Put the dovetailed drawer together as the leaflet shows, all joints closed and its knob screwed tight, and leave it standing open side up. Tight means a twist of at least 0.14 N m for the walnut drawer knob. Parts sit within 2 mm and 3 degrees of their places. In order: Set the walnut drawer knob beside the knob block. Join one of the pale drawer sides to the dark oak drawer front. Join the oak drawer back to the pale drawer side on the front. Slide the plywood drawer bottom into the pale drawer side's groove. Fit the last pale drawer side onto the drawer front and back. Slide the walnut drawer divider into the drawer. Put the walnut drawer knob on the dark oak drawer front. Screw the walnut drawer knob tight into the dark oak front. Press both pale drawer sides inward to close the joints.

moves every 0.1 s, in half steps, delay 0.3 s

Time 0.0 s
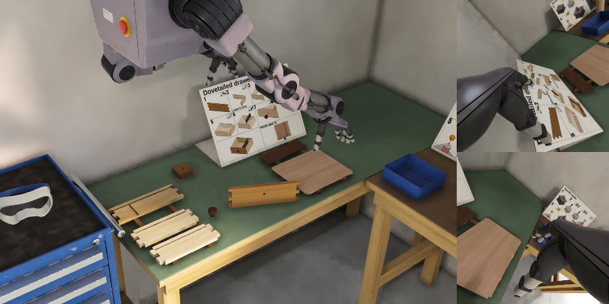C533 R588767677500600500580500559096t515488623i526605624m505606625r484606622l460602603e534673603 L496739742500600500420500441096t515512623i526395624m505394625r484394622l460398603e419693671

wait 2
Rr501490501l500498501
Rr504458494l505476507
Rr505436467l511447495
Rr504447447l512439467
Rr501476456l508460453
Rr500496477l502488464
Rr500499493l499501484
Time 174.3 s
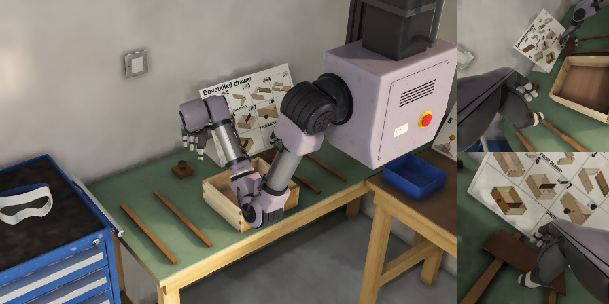C533 R554810731494600497437498577072t515504624i524590625m505590625r485590622l464587610e611740647 L481749634500600500503500400034t515478624i523429625m505429625r487428622l467428610e525746562

R500500500i500495500m500495500r500495500
Rt500505500i500495500m500495500r500495500l499506498
Rt500501500i500499500m500501500r500495500l499503499
Rt500506500i500498500m500501500r500499500l500499500
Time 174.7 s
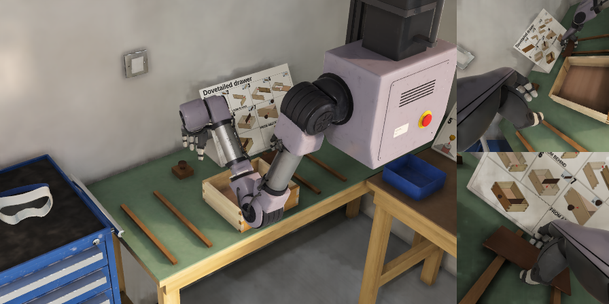C533 R554813731494600497437498577057t515512624i524583625m505583625r486583622l465582611e610740648 L481749634500600500503500400034t515478624i523429625m505429625r487428622l467428610e525746562

Rt501511500i500496500m500499500l500499500
Rl500499500
Rt500511499i500495500m500497500l500499500
Ri500494500l500499500
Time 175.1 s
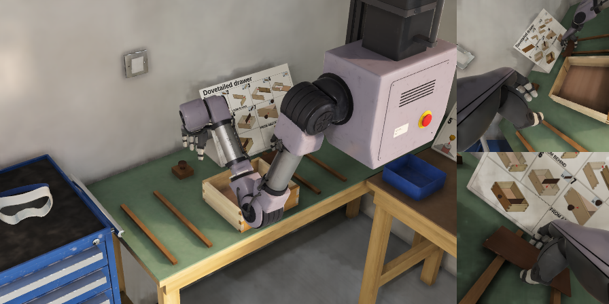C533 R554813731494600497437498577056t515512624i524582625m505583625r486581622l464584609e610740648 L481749634500600500503500400034t515478624i523429625m505429625r487428622l467428610e525746562

Rl500499500
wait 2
R500490500
R500474500
R500444500
R499416502
R499396502
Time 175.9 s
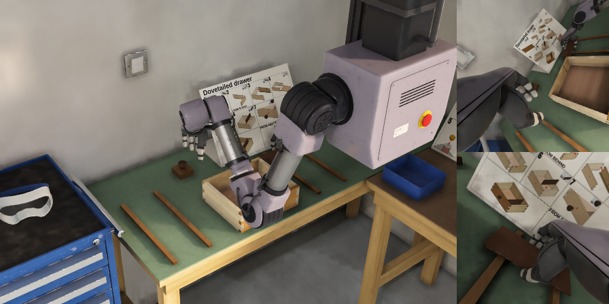C533 R554811731494600497437498577054t515513624i524582626m505583625r486582622l464583609e610740647 L481749634500600500503500400034t515478624i523429625m505429625r487428622l467428610e525746562

R500390500
R500408500
R500434500
R500468500
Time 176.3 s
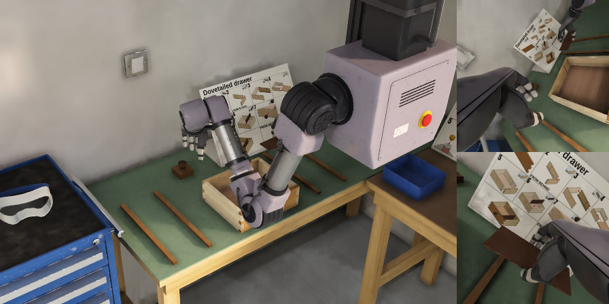C533 R554794732494600498437498577054t515513624i524582626m505583625r486582622l464583609e612742644 L481749634500600500503500400034t515478624i523429625m505429625r487428622l467428610e525746562

hold
hold
hold
B496498499
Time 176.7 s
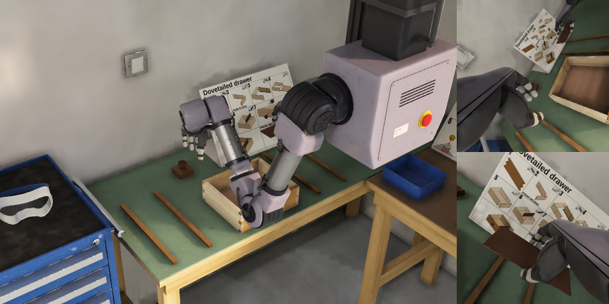C533 R554783731494600497437498577054t515513624i524582626m505583625r486582622l464583609e612742644 L481749634500600500503500400034t515478624i523429625m505429625r487428622l467428610e525746562

B487491497
B474482494
B462473491
B455468489
B452466488
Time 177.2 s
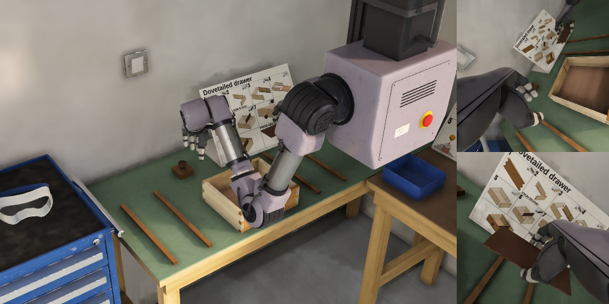C533 R556782731494600497437498578054t515513624i524582626m505583625r486582622l464583609e614742643 L483749634499600500503500400034t515478624i523429625m505429625r487428622l467428610e527746562

B454467489
B461472490
B473481493
B486491496
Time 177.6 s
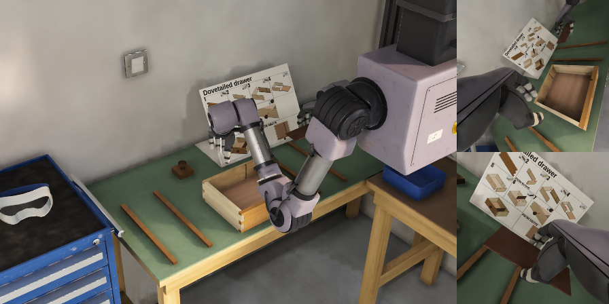C533 R581783726494600497439498579054t515513624i524582626m505583625r486582622l464583609e636742636 L505749631500600500500500400034t515478624i523429625m505429625r487428622l467428610e547746557

hold
hold
Rt502510499l500499500
hold
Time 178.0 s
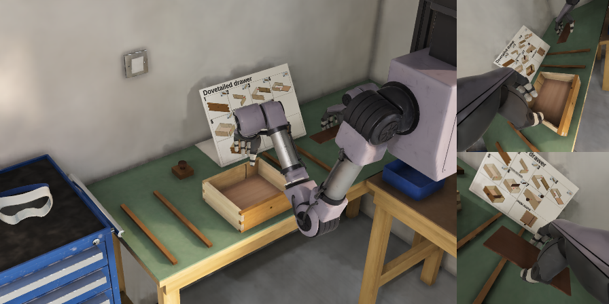C533 R600783721494600498441498581054t515513624i524582626m505583625r486582622l464583609e651742631 L521750628500600500498500400034t515478624i523429625m505429625r487428622l467428610e561746554

hold
hold
R492500497495504504500 L503502509500506500500i500501500m500501500r500501500l500501500
R486502493488510506500 L510504521501514498500i500501500m500499500r500503500l501503500
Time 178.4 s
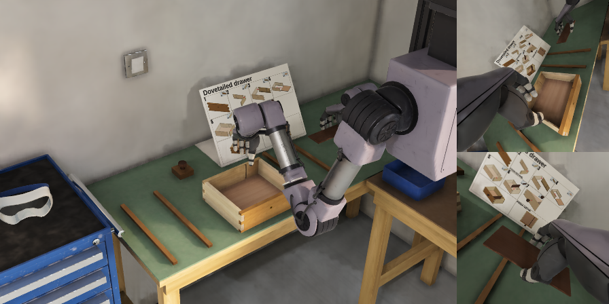C533 R598783721494600498441498581054t516513624i524582626m505583625r486582622l465582609e651742631 L520749628500600500498500400034t515478624i523429625m505429625r487428622l467428610e560746554

R473504486478520511500 L517508543501528496500t500492499i500504500m500502500
R462504481469526517500 L524510557502538494500t500499500i500501500m500501500r500501500l500501500
R450502473462534520500 L534514574506550492500t500499500i500501500m500501500r500501500l500501500
R447502471456538521500t499510499i500494499l500499500 L544518584508556491500t501489498i499507499m500504499
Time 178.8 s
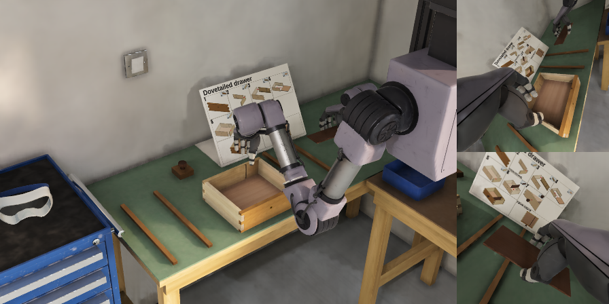C533 R596783720490599493445501583054t516513624i524582626m505583625r486582622l465582609e649741632 L522750631500600500491500400033t515478624i523430625m505429625r487430622l467430610e561745558

R446500470455540520500 L552518587513558492500t500500501i500501500m500501500
R446498473454538517500 L556518585516556491500t500497500i500502500m500501500
R446496470454540514500 L562518579518554491500t499506501i500496500
R446494470452540513500 L566516577521552490500i500498500
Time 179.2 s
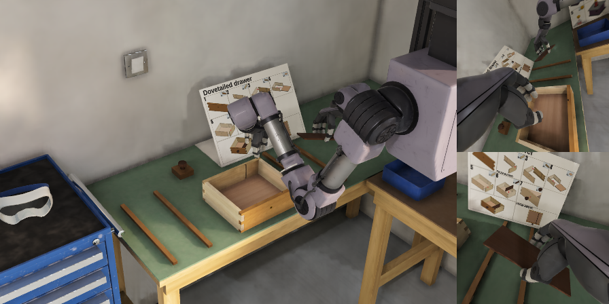C533 R587784714474593473462516591054t516513624i524582626m505583625r486582622l465582609e645739633 L528753644506600502461504408027t515474624i522432625m505431625r487431621l467431610e561742570

R444492469450542512500 L571518573524550490500
R444490469448544508500 L568520566523546491500
R445490467448544505500 L555520550520536492500
R446488465447544503500 L543520537516526494500
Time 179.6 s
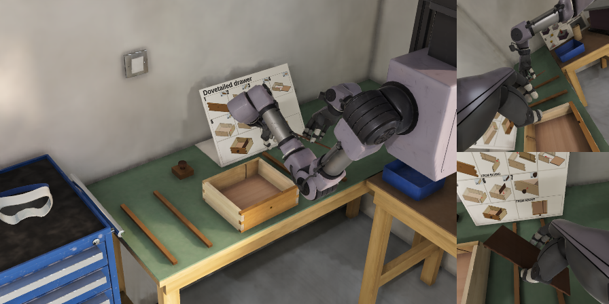C533 R573782707452574453488547587054t514513624i524582625m505583625r486583622l465581609e638734636 L543757663516598511427520435027t515474624i522432625m505432625r487431621l467431610e565735586

R447488464445546499500 L526518523509516497500
R447486464445546496500 L512514511
R451486466448542494500t502510499l500499500
R463488470457534492500 L500504500501500498500
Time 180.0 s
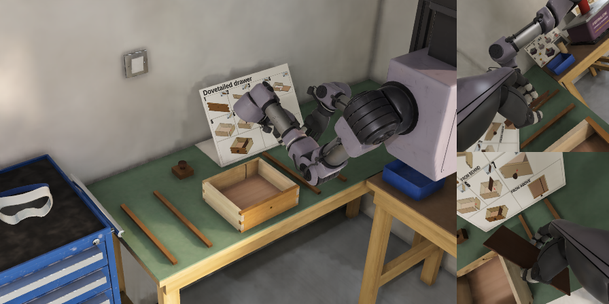C533 R563780701435556448507572569054t514514624i524582625m505583625r486583622l465581609e633731637 L553761672524595518416530456028t515475624i522432625m505432625r487431621l467431610e566731592

R473490476468524493500
R483494486479516495500 L500500500500500500500
R492496494489508498500
R498500499
